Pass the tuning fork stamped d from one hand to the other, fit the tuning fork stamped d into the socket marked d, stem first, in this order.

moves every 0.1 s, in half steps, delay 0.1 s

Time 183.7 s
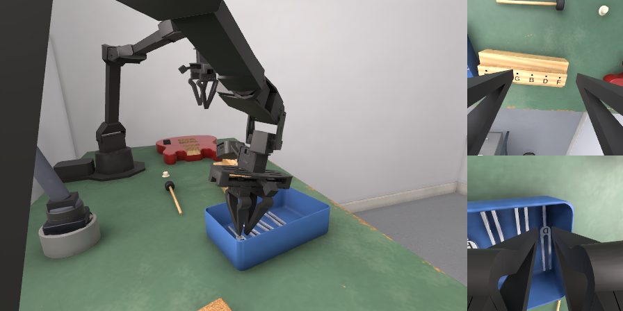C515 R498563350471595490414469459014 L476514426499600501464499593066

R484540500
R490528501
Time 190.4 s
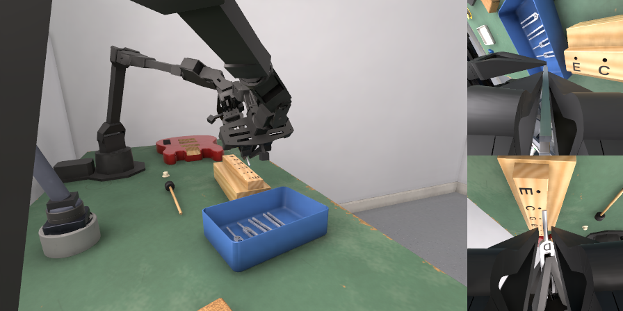C515 R505540396479565573404499473013 L503534400532570436506566575004

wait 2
R502462498499500494518 L501464510502500496500
R503446486491500491540 L499452530508500497500
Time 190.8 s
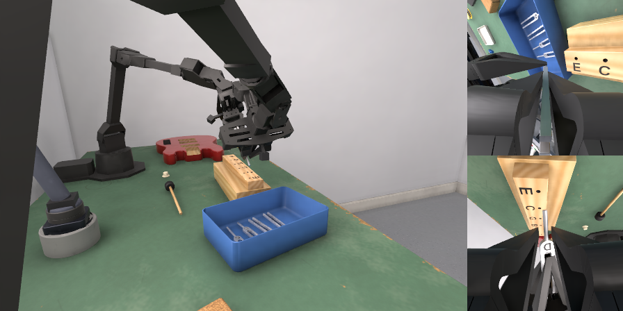C515 R505540396479565573404499473014 L502534400532570436506566575004

R505434474481500488540 L494446556518500502500
R507424469476500483533 L492440578524500503500
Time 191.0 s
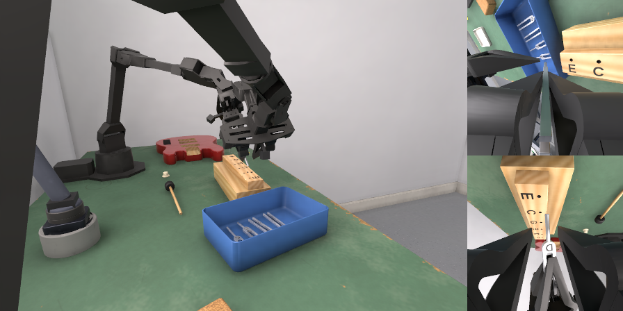C515 R506540395480569569403498475031 L502534402529573438504563577004

R509426469476500481500 L490436595532500505500
R509436475478500484500 L487444603535502508500
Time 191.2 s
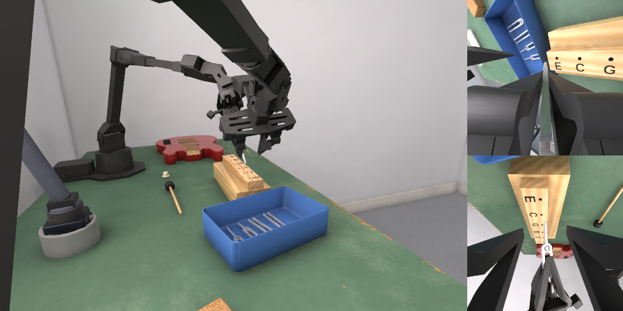C515 R506537392482576563403498475049 L501533408526579444501557582004

R506444483485500486500 L485458605539502514500
R503448488493500489500 L485472603542502519500
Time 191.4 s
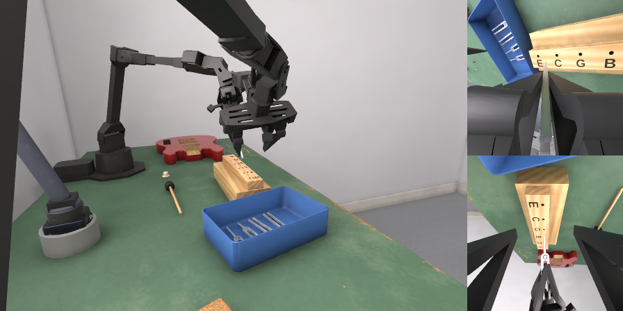C515 R507535390485581556403499476060 L499532416522586453499548588004

R502454496499498492500 L487478599544502519500
R500456500 L488486589546502519500
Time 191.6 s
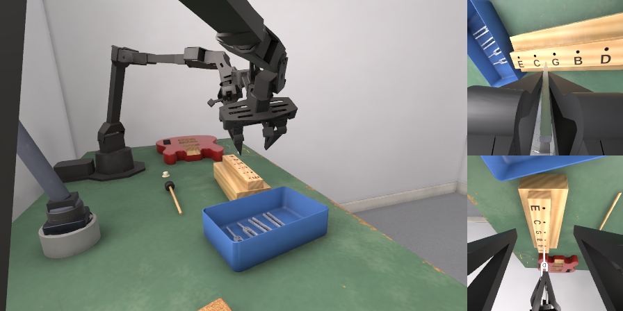C515 R507535389486583553403499476060 L498531422517590461497540592004

L492496572544502519500
L494498552540502516500
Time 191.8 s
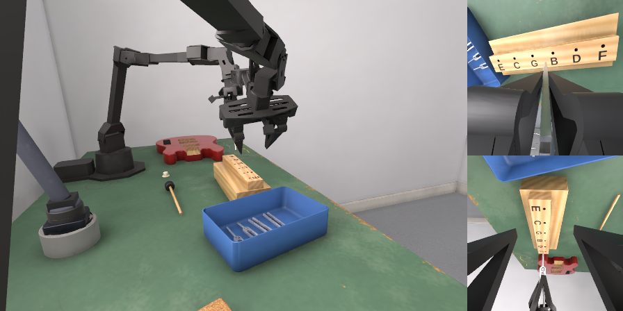C515 R507534388487585552403500475060 L496532432509597476496525597004

L499500532531502511500
L500502518521502508500
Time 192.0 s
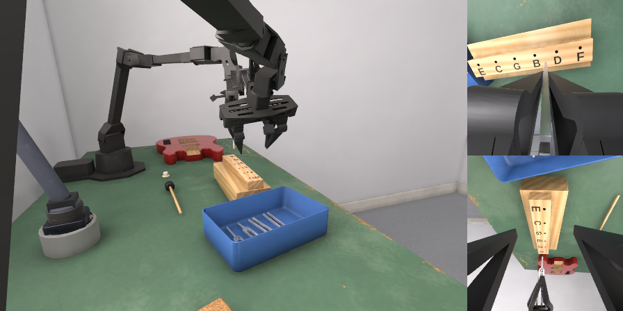C515 R508534388487585552403500475060 L496533436503599487495513599004

L501500508
L502500504
